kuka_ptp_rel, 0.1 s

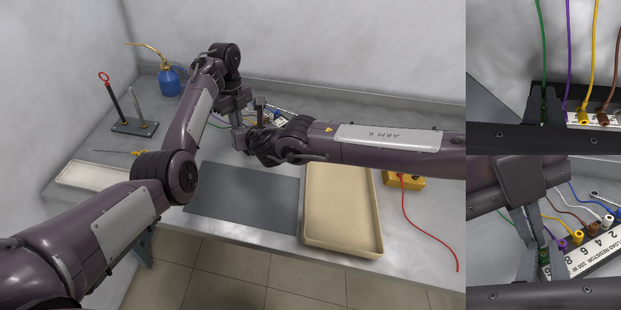R joints 89 13 -113 86 -20 -37 -60, 638 101 70, 74 38 -55, 46 -89 0, 13. L joints 59 -9 18 40 -27 -108 79, 659 128 53, -16 -21 -96, 80 -60 0, 5. Torso joints 683. Camera 133 18 569, 62 15 -77, 23 -97 0

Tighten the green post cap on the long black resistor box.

R: PTP_REL {A1 -0.78, A2 -0.77, A3 1.29, A4 -0.50, A5 -2.27, A6 -2.10, A7 1.94}
R: GRIP(23.2)
L: GRIP(4.8)
